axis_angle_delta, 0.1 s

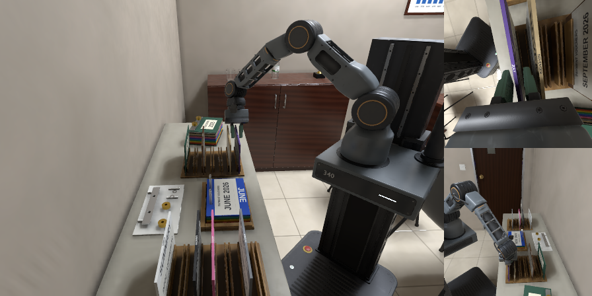R 195 -442 121, 32 35 -88, 75 -67 0, 20. Base. Camera 908 212 569, -61 -64 -46, -72 70 -1

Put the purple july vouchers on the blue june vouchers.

position: 0.0 0.0 0.0; rotation: -0.97 0.23 0.06 0.1; gripper: 0.2
